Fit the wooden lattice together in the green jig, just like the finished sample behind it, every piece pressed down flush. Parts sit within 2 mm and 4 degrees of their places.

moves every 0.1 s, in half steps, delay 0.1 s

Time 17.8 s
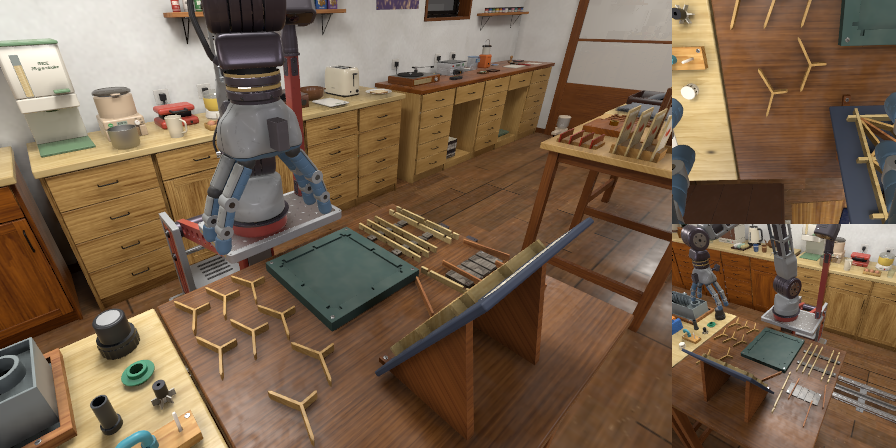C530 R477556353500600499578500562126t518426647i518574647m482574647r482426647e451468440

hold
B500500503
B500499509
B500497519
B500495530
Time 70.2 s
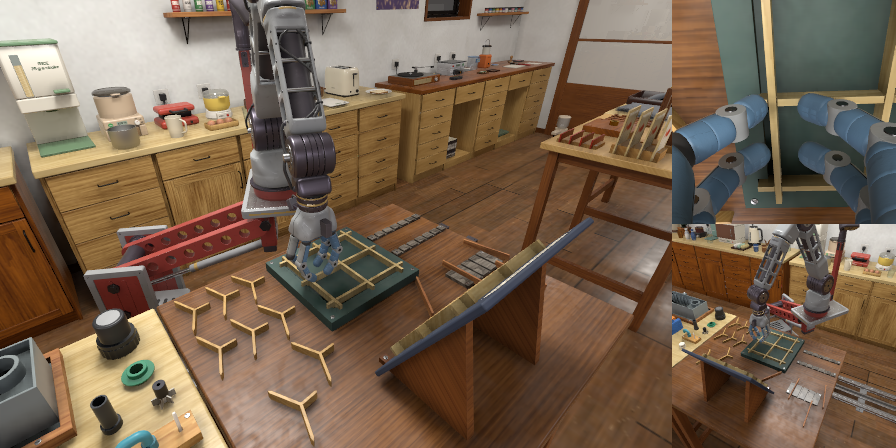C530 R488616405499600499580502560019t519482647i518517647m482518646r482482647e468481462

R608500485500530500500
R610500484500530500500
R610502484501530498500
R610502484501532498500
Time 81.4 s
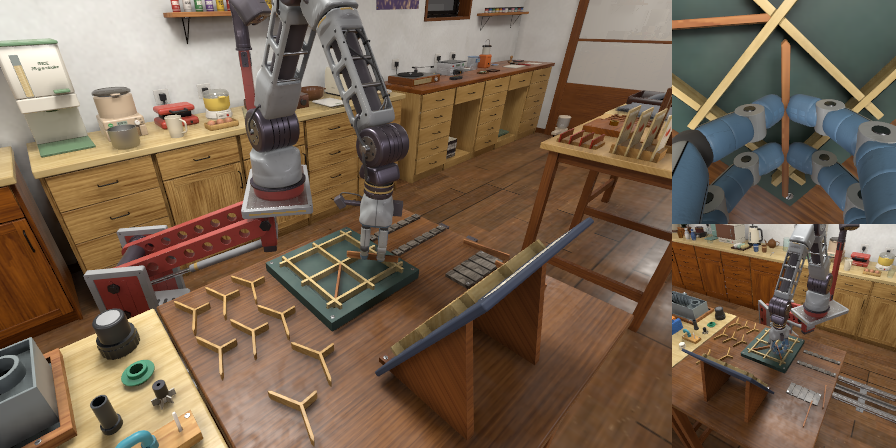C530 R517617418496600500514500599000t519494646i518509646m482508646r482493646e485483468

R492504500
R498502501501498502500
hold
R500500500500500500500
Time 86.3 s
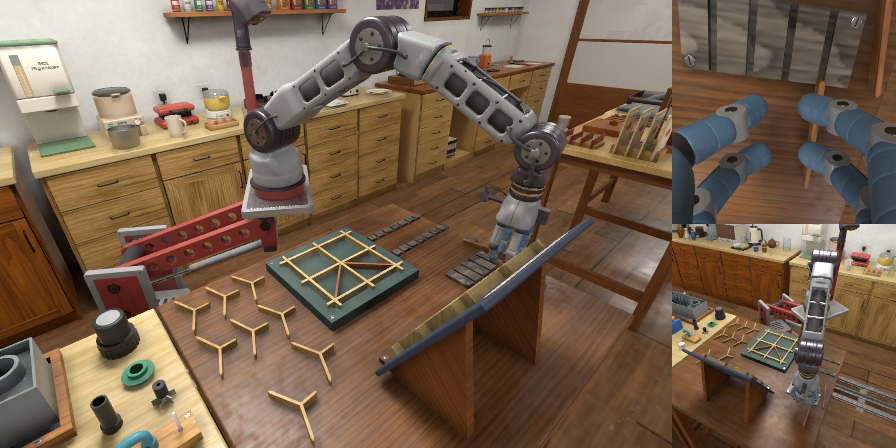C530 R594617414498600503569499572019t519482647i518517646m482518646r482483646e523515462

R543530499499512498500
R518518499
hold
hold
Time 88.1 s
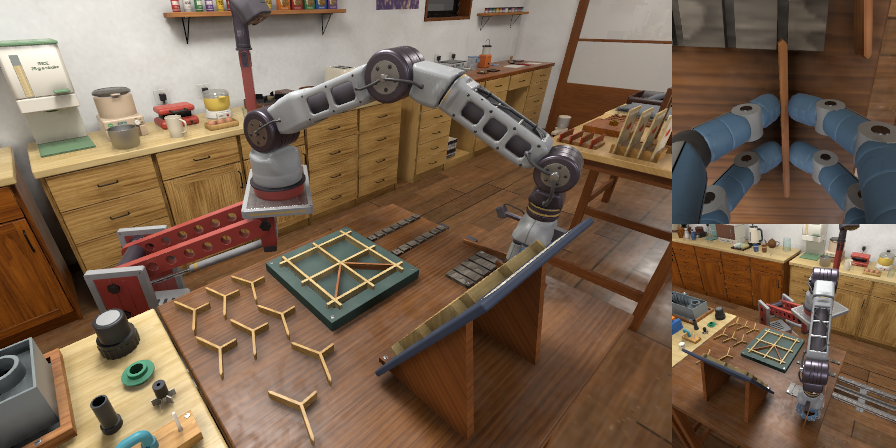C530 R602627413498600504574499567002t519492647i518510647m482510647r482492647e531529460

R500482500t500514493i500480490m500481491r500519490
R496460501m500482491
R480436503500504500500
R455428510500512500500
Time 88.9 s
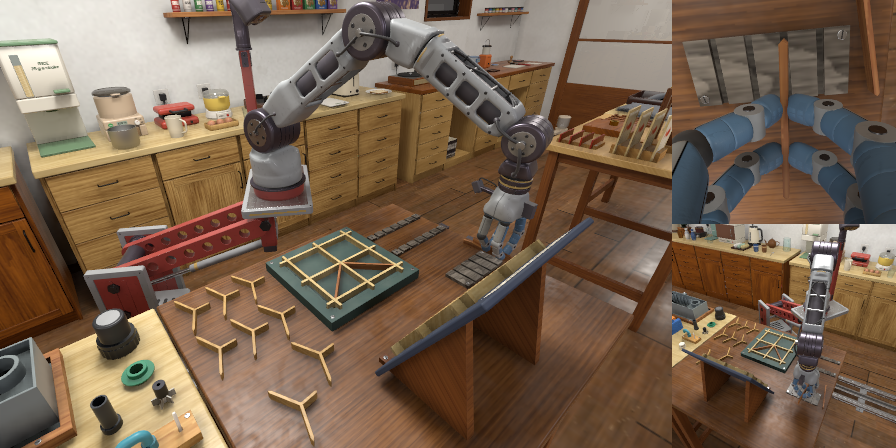C530 R583614417499600503584499555000t519493646i518509646m482509646r482493646e520509464

R372500531501532502500
R369498530501532502500
R369498530501532502500
R371500529501530502500
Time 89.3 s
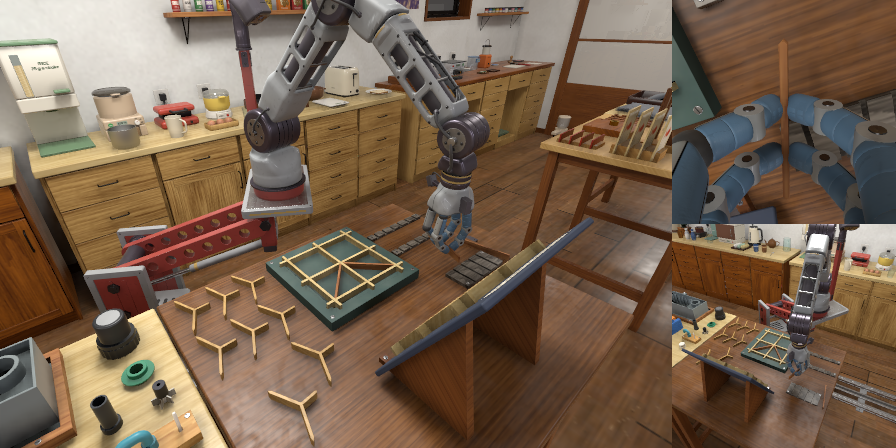C530 R556613424500600504594499534000t519493646i518509646m482509646r482493646e504492469

R371500529501530502500
R371498529501532502500
R371498529501532502500
R374500531501530502500
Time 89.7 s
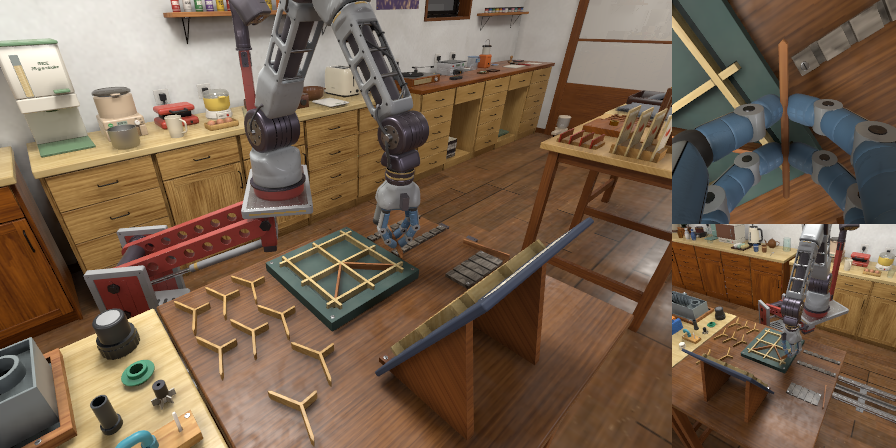C530 R529613430500600504599499511000t519493646i518509646m482508646r482493646e489482474

R383510528501528502500
R401518523501524502500
R431522515501516502500
R459520509501510502500
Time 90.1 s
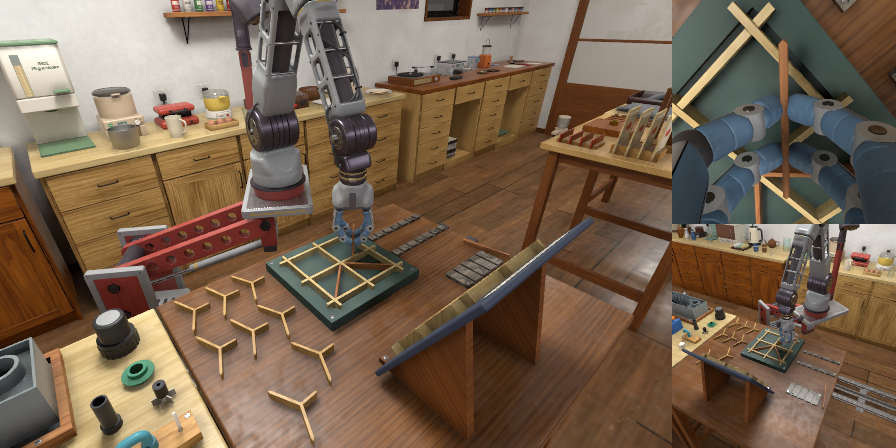C530 R506616435501600504600499493000t519493646i518509646m482508646r482493646e477476477

R481514505
R492506502
R498502501500500500500
hold
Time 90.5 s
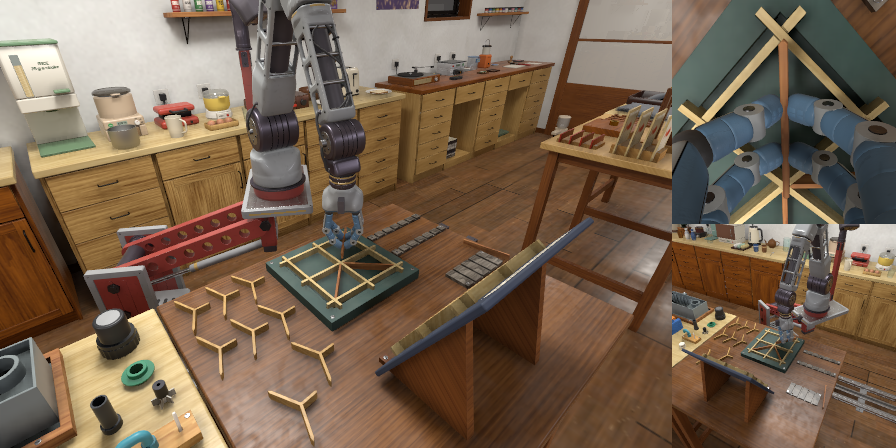C530 R502618436500600504599500490000t519493646i518509646m482508646r482493646e475476476

hold
R500500500
R498502501502500499500
R498504501504500499500
R499506498
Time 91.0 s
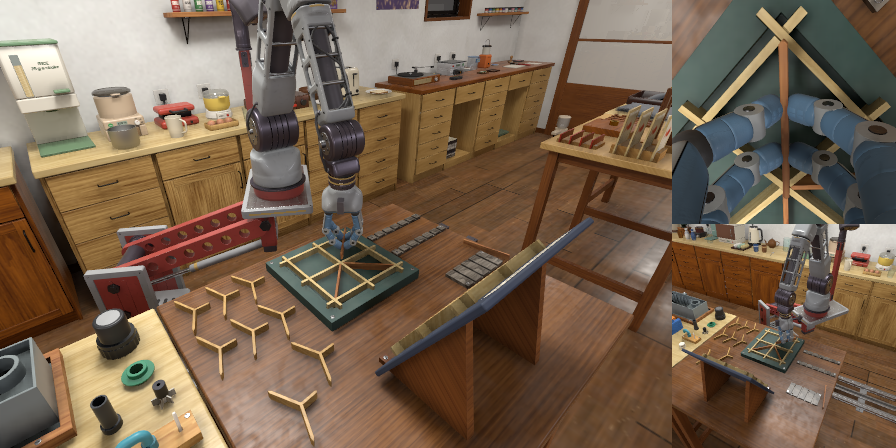C530 R502619436501600505599500489000t519493646i518509646m482508646r482493646e475476476

R499506498
R499506498
R499504496498500501500
R499506498494500502500
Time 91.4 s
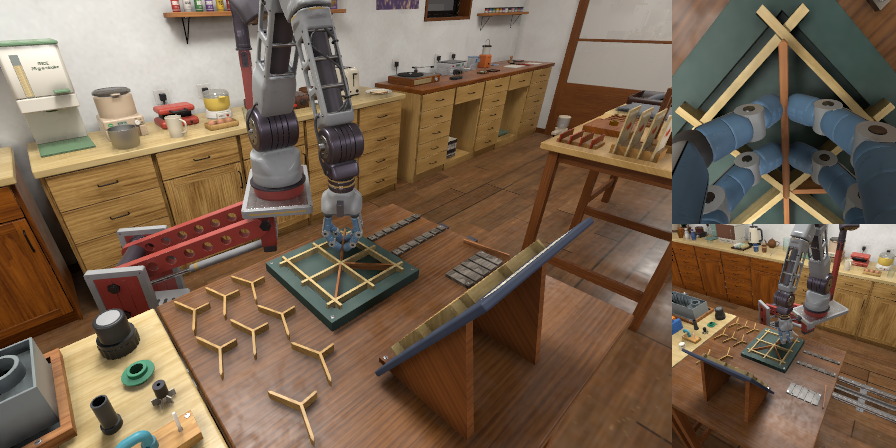C530 R501620436501600506599500489000t519493646i518509646m482508646r482493646e476477474

R501508502492500500500
R501510504
R500510500
R500512500
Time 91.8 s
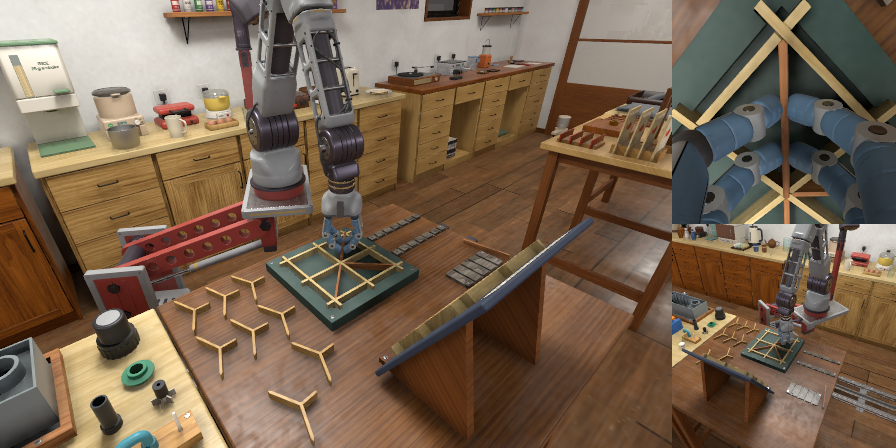C530 R502622436501600502599499489000t519493646i518509646m482509646r482493646e476477474

R500512500
R500508500
R500504500
hold
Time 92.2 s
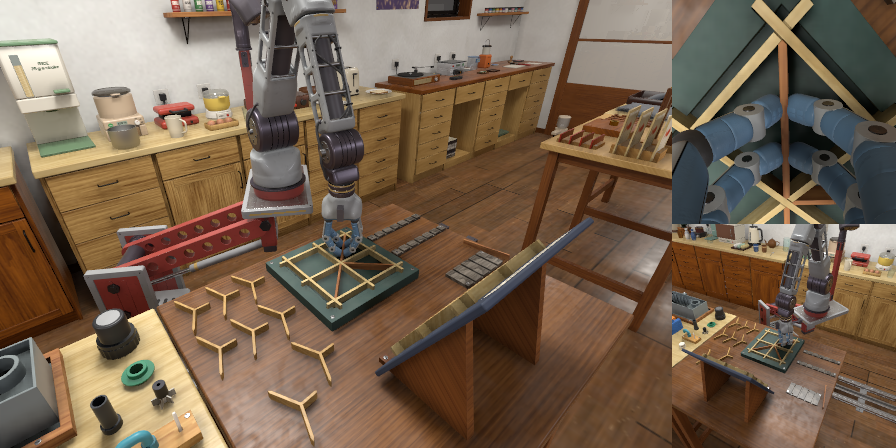C530 R501624436501600502599499489000t519493646i518508646m482509646r482493646e478478472

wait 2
R500502500t500507497i500490496m500491496r500510496
R500504500t500499500i500499500m500499500r500501500
Ri500501500m500501500r500499500
hold
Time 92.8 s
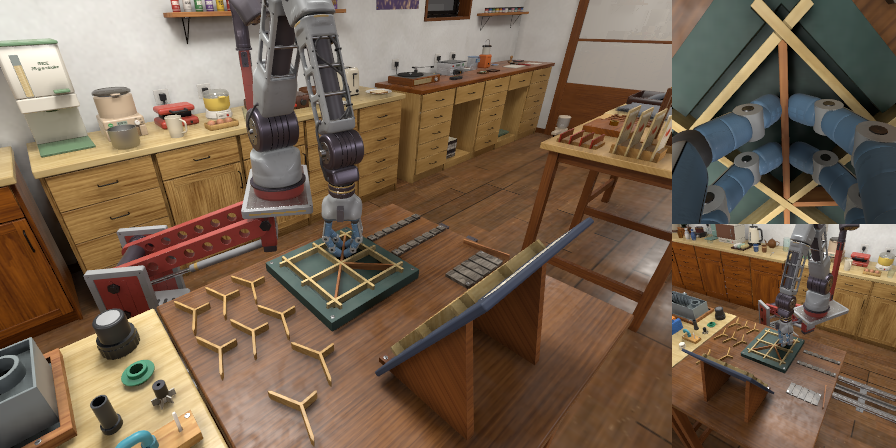C530 R502624436501600502599499489002t519492647i518510647m482510646r482492647e478478472

Rt500499500i500501500m500501500r500499500
R500500500
R500496500t500495500i500504500m500505500r500495500
R500490500t500492500i500508500m500508500r500492500
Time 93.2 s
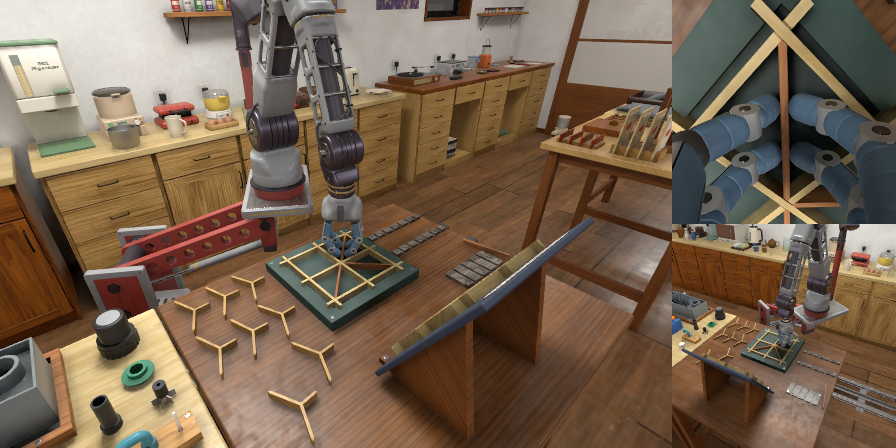C530 R502624436501600502599499489005t519490647i518511647m482511646r482491647e478478472

R500482500i500506500m500507500
R504472501m500503500
R519464501499494502500
R540462502497488503500
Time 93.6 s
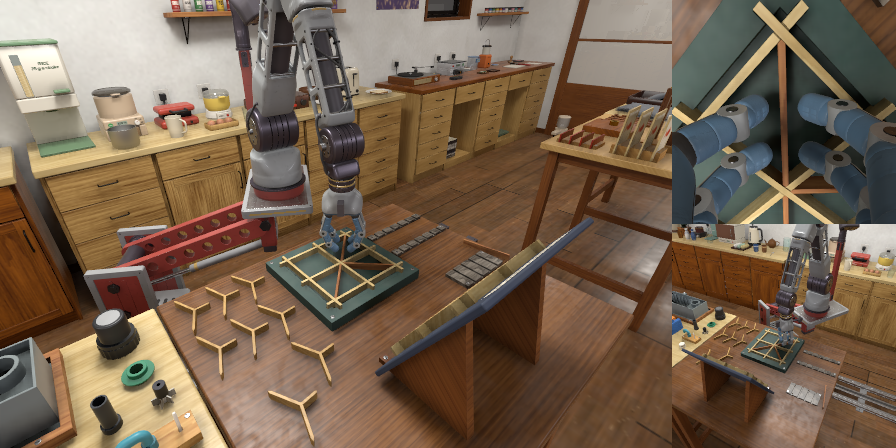C530 R502620436501600502599500490019t519483647i518517647m482518646r482483647e476477475

R575476502495478504500
R603492505493468506500
R618502507494464508500
R618502507494464508500
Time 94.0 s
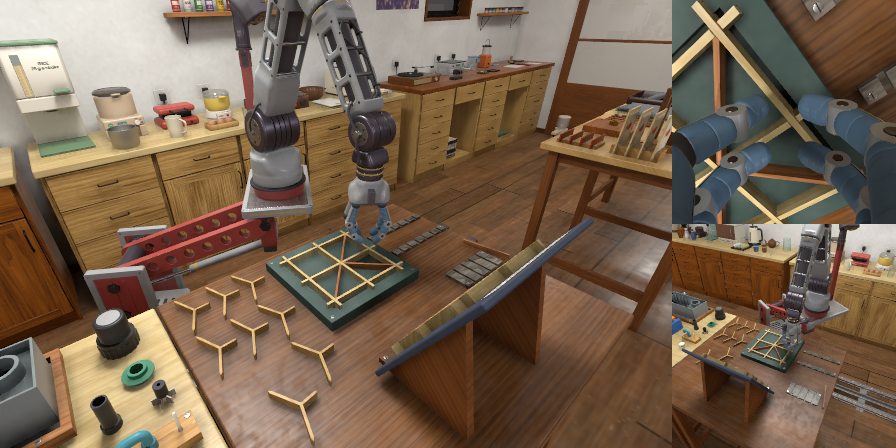C530 R519615436497600497600504508019t519483647i518517647m482518646r482483647e482476479

R618500507494464508500
R618500507494464508500
R618502507494464508500
R618502505494464510500
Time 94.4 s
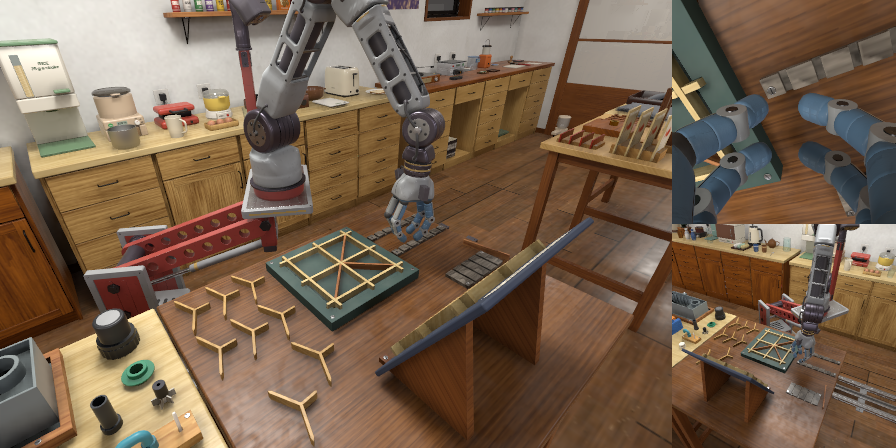C530 R544615438491599491594511533019t519483647i518517647m482518646r482483647e497482480

R618502505494464510500
R618502505496464509500
R618502507497464511500
R616504506497464511500
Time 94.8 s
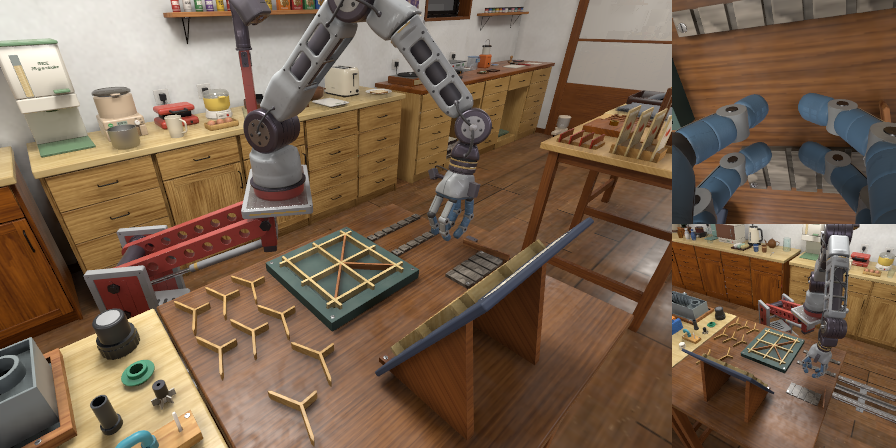C530 R568615439487598485581519556019t519483647i518517647m482518646r482483647e512491482

R605518506497468511500
R590532504496472509500
R566538505498480507500
R540530502499488502500
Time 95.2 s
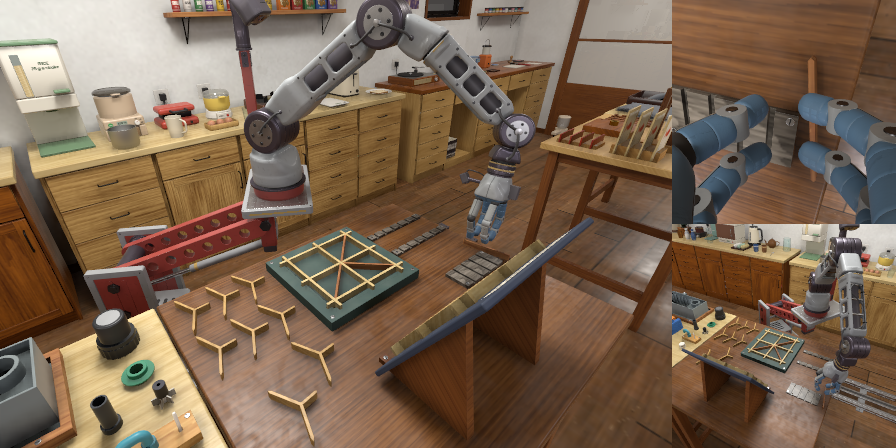C530 R589620440482596480565527571019t519483647i518517647m482518646r482483647e527505483

R518518499500494500500
R506506500
hold
hold
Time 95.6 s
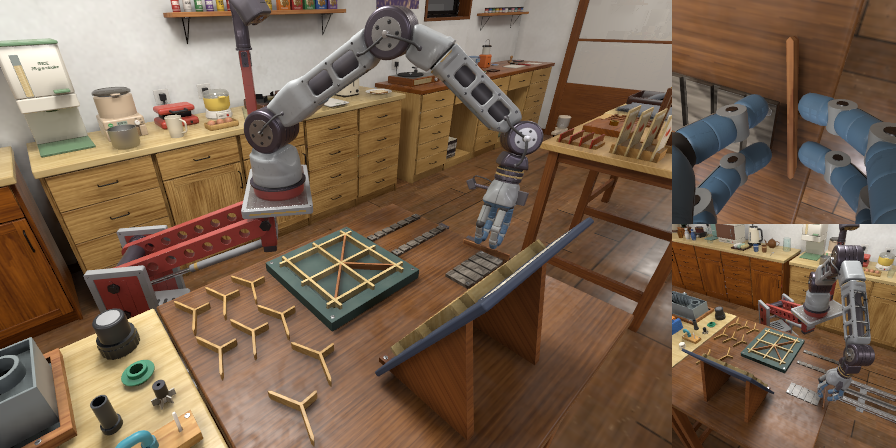C530 R593623440482596479562527574019t519483647i518517647m482518646r482483647e531510483

hold
R498516501t500504500i500496500m500497501r500504500
R498530501t500506500i500494500m500496501r500505500
R498528501i500494500m500495500r500505500
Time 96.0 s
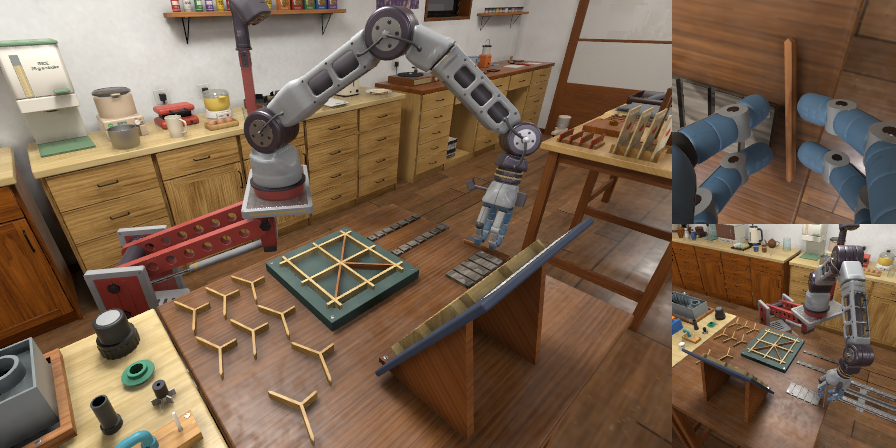C530 R592625440482596479562527574015t519485647i518516647m482517647r482484647e532510483

R500512500t500506500i500494500m500494500r500506500
R502504499t500505500i500494500m500494500r500506500
Rt500505500i500494500m500494500r500506500
R500502500t500500499i500499499m500494499r500506499
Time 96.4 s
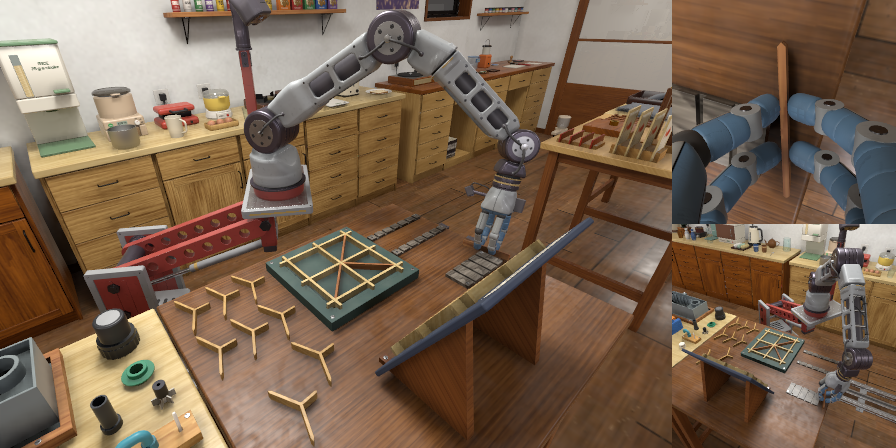C530 R592628440482596479562527574003t519491647i518510648m482510647r482491647e533512482

Rt500504498i500493497m500494497r500505497
Rt500510495i500486493m500487493r500512493
Rt500515493i500480490m500481490r500519490
R499498498i500479489m500481490r500520490
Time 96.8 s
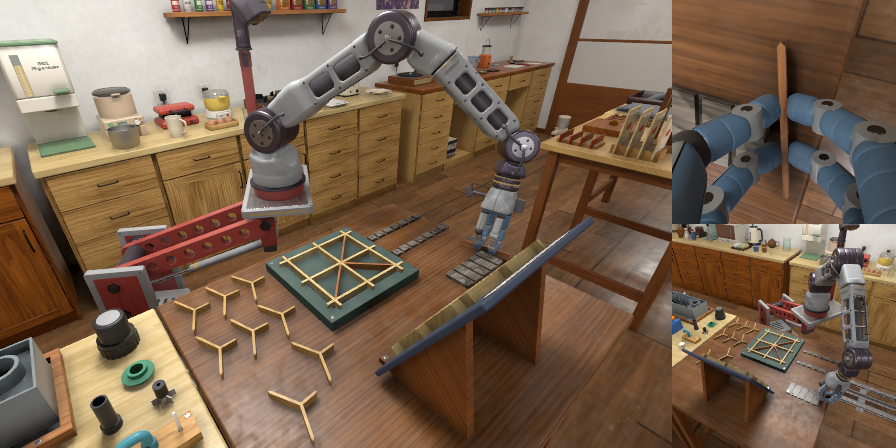C530 R592628440482596479562527574000t519492646i518508647m482508646r482492646e533512482

R499482498
R498460499
R481434497500498500500
R459424493502494501500
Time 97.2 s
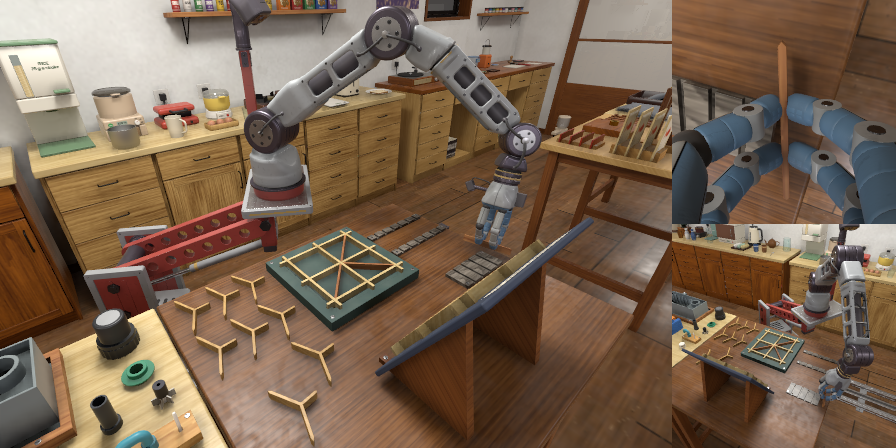C530 R592622440483596479562527574000t519493646i518508647m482508646r482493646e531510482

R423444486506488500500
R393480482508484500500
R376496480510482499500
R376500480510482499500
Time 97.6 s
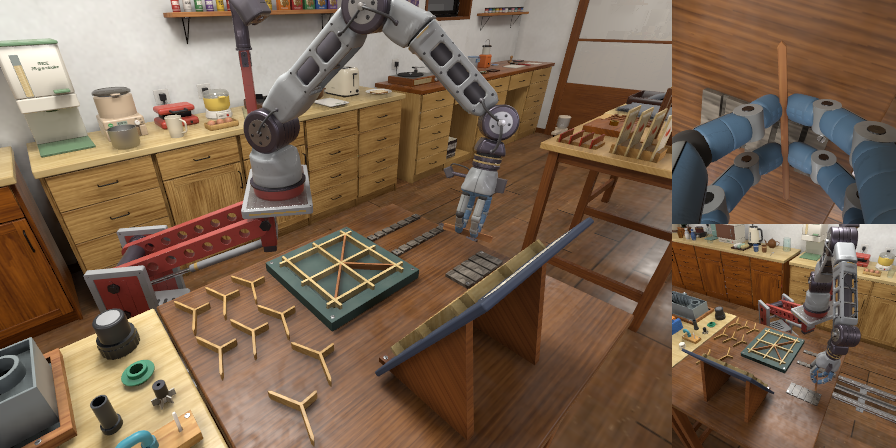C530 R574614437485597481554524580000t519493646i518508647m482508646r482493646e519497482

R376498478511480501500
R376498478509480502500
R376498478508482500500
R376500480510482497500
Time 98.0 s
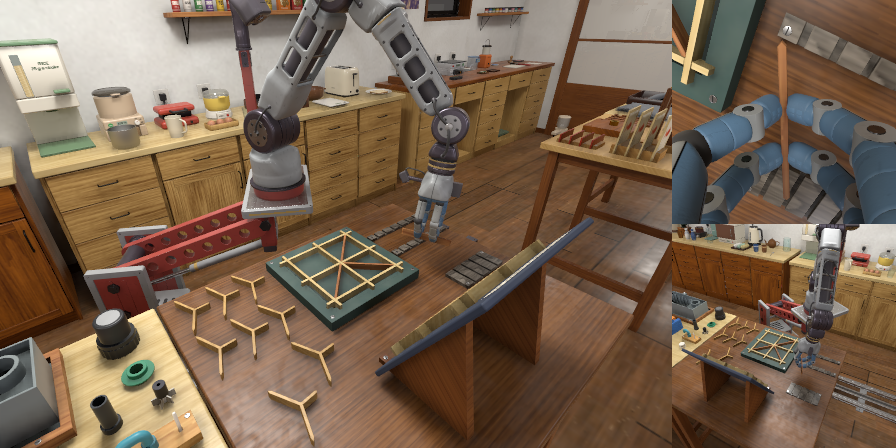C530 R548613433487598486542518589000t519493646i518508647m482508646r482493646e504486480

R376500480510482497500
R376498478510482499500
R378498478510482499500
R378498478510480497500
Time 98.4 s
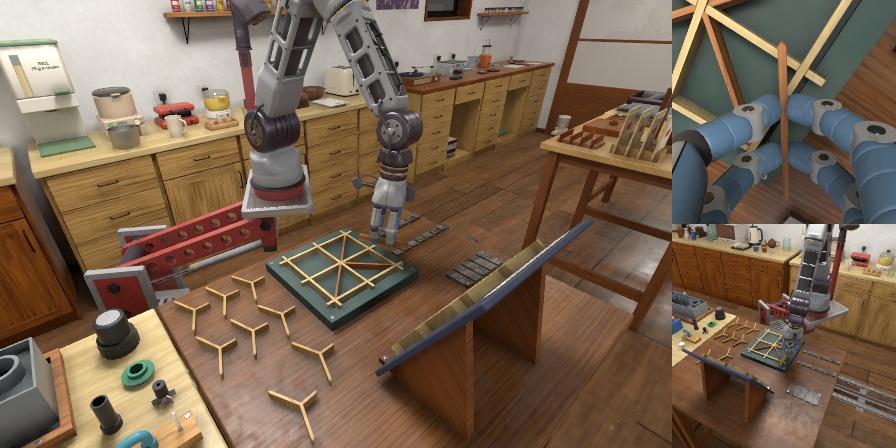C530 R522613428491599492531511595000t519493646i518508647m482508646r482493646e489480478

R376500480510480497500
R378502480508482498500
R389510481508484498500
R405518485508486498500
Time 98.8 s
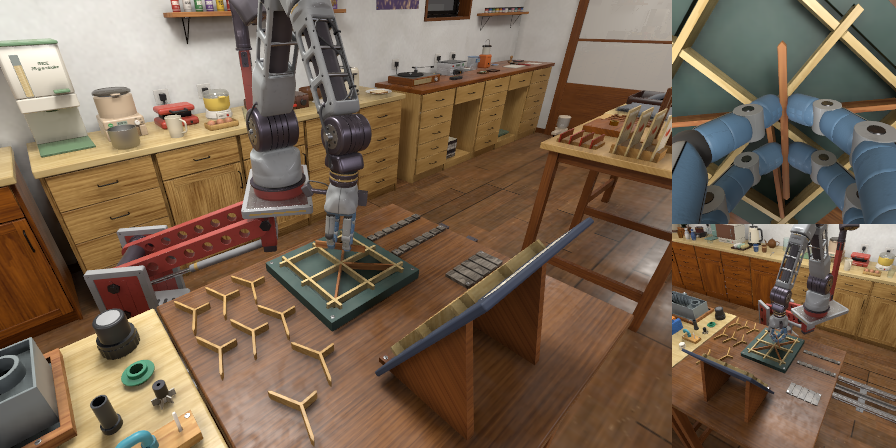C530 R497614424494600497518504598000t519493646i518508647m482508646r482493646e475476475

R435522489506490498500
R461520494502494499500
R482512495501496502500
R491504498
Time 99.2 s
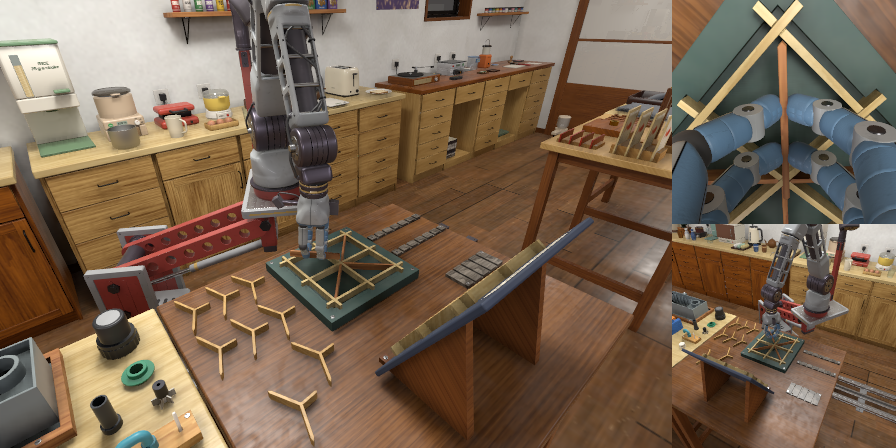C530 R484618422496600500511500599000t519493646i518508647m482508646r482493646e468477471

hold
R500500500
hold
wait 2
R500502500498500501500
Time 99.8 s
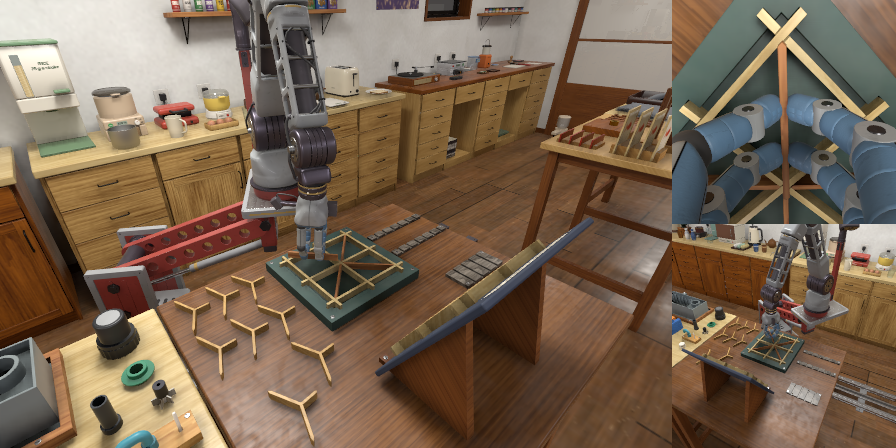C530 R484618422495600500511500599000t519493646i518508647m482508646r482493646e468477470

R500504500496500501500
R500506500496502501500
R500508500
R500508500
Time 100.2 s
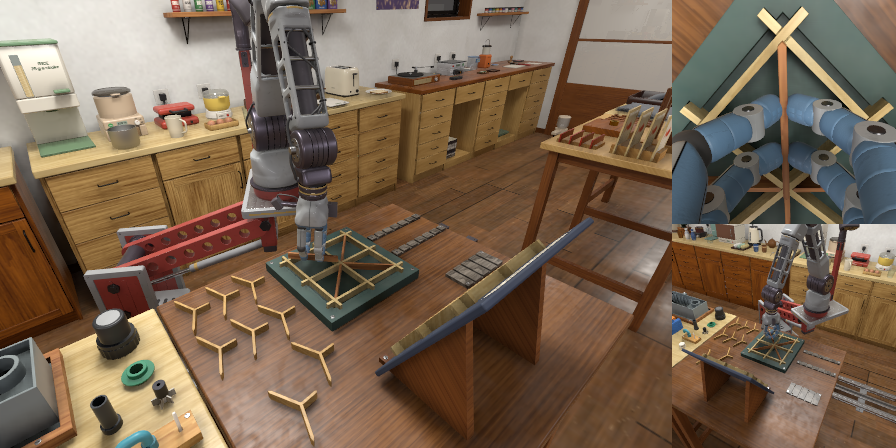C530 R484619421494600498512503599000t519493646i518508647m482508646r482493646e469477470

R504506501
R504504501499500498500
R500506500500500494500
R496510501500500492500
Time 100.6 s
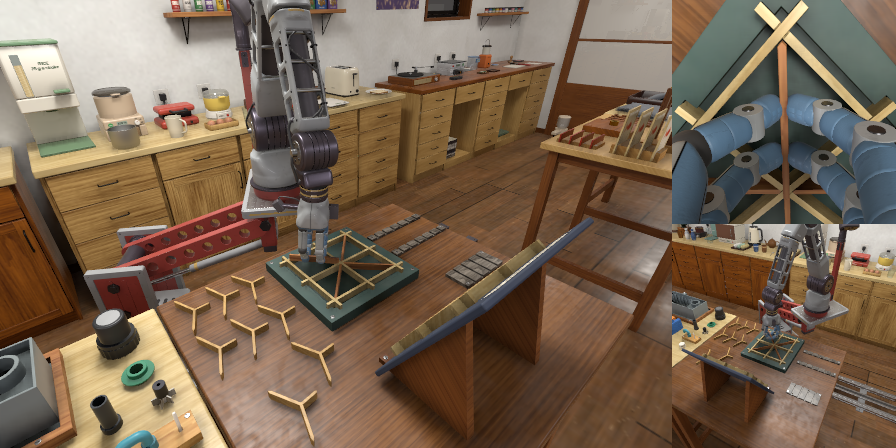C530 R484620422495600498512503599000t519493646i518508647m482508646r482493646e469478469

R498512501
R500512500
R499512498
R499510498
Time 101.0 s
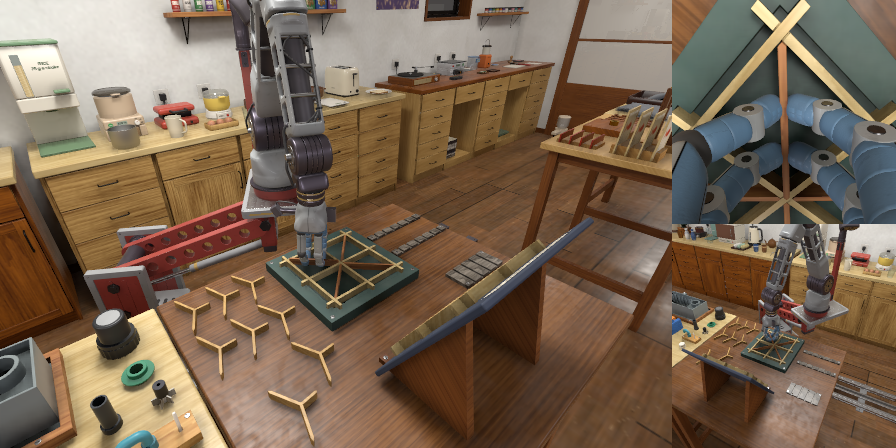C530 R484623422498600498512502599000t519493646i518508647m482508646r482493646e469479467

hold
R500502500
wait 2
R500502500t500507497i500489495m500490496r500510496
Rt500501500i500499500m500499500r500501500
R500502500t500499500i500501500m500501500r500499500
hold
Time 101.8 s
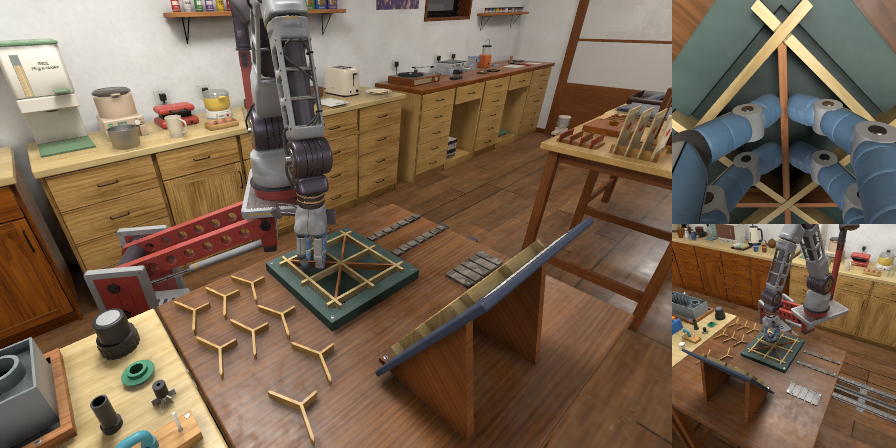C530 R484624421498600498512502599002t519492647i518509647m482509647r482492647e469479466

Rt500499499i500500499m500500499r500499499
R500500500t500499500i500501500m500501500
R500496500t500495500i500505500m500505500r500495500
R500492500t500491500i500509500m500509500r500491500
R500482500
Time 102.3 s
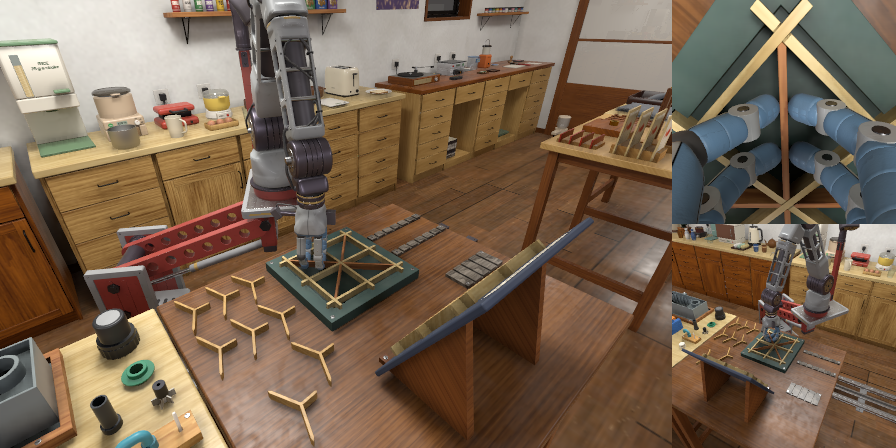C530 R484624421498600498512502599006t519489646i518511647m482511647r482490646e469479466

R498472499m500505500
R486464494500508500500i500502500r500497501
R467464486500520500500
R437476476499536498500
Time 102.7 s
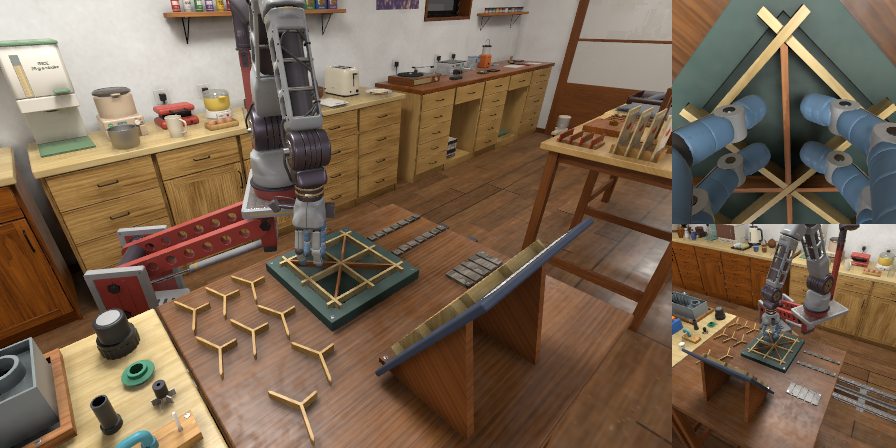C530 R483619421498600498514502599022t519481646i518519647m482519647r482482646e467477470

R412490466499550498500
R400498461501558498500
R400502461502558499500
R409518463502554499500
